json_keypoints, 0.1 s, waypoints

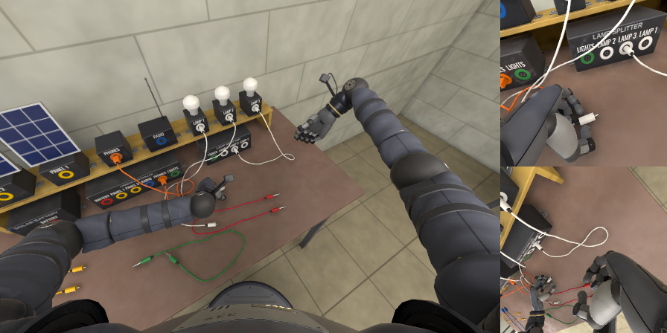R 613 -155 187, -48 84 -25, 33 -9 -94, 7, tips 17 31 106, 18 63 108, 7 44 74, -10 40 66, -21 39 60. L 503 118 -4, 25 -34 -91, -80 -60 0, 11, tips 18 -29 106, 18 -66 107, 6 -44 74, -10 -40 66, -22 -39 60. Base. Head 0 53. Camera 125 0 655, 61 0 -80, 0 -100 0
{"right": {"points": [671.0, -256.0, 216.9, 608.7, -154.0, 199.4, 617.7, -156.6, 173.8], "thumb": [17.4, 30.9, 105.9], "index": [17.8, 62.5, 107.7], "middle": [6.7, 43.6, 73.8], "ring": [-9.8, 40.0, 66.0], "little": [-21.1, 38.8, 59.5]}, "left": {"points": [472.6, 158.8, 104.8, 491.0, 108.8, -3.9, 515.4, 127.3, -3.9], "thumb": [17.6, -28.9, 106.0], "index": [17.7, -65.6, 107.2], "middle": [6.4, -43.5, 74.2], "ring": [-10.1, -40.5, 65.9], "little": [-21.7, -38.8, 59.7]}, "base": [0.0, 0.0, 0.000], "head": [0.000, 0.920]}

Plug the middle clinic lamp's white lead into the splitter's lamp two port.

{"right": {"points": [671.0, -256.6, 217.0, 608.7, -154.5, 199.8, 617.6, -157.1, 174.1], "thumb": [17.5, 30.8, 105.9], "index": [17.7, 62.3, 107.6], "middle": [6.6, 43.6, 72.4], "ring": [-9.8, 40.9, 65.8], "little": [-20.7, 38.6, 59.8]}, "left": {"points": [472.6, 158.2, 105.6, 493.7, 110.9, -3.3, 513.4, 126.3, -3.4], "thumb": [17.6, -32.9, 107.0], "index": [17.7, -61.6, 108.2], "middle": [6.4, -43.1, 74.0], "ring": [-10.2, -40.4, 65.5], "little": [-20.9, -38.7, 58.6]}, "base": [0.5, 0.0, 0.001], "head": [-0.005, 0.919]}
